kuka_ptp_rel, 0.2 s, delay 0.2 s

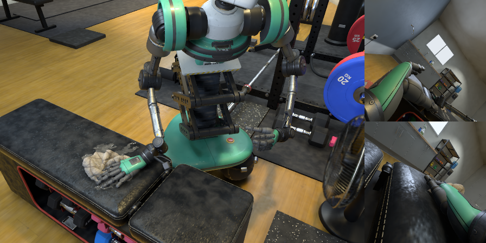R joints 0 13 1 94 -59 -64 102, 412 -462 407, 17 -45 -88, 29 -83 48, 28, tips 58 103 74, 26 140 102, 4 153 102, -16 144 98, -40 122 84. L joints 15 40 -39 85 -8 62 113, 388 77 568, -21 -96 17, -94 16 -29, 96, tips 15 12 123, 21 -106 124, 4 -106 125, -13 -107 122, -28 -104 102. Torso joints 57. Camera 1169 -402 1268, -78 19 -59, 23 97 1

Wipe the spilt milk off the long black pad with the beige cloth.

R: PTP_REL {A1 -4.40, A2 0.57, A3 1.79, A4 1.90, A5 0.04, A6 1.71, A7 1.84}
R: GRIP(26.9)
R: SET_thumb({thumb_x -0.9, thumb_y 0.5, thumb_z 0.4})
R: SET_index({index_x -0.5, index_y -3.8, index_z 4.1})
R: SET_middle({middle_x 0.1, middle_y 1.1, middle_z -1.1})
R: SET_ring({ring_x -0.9, ring_y -0.2, ring_z 0.7})
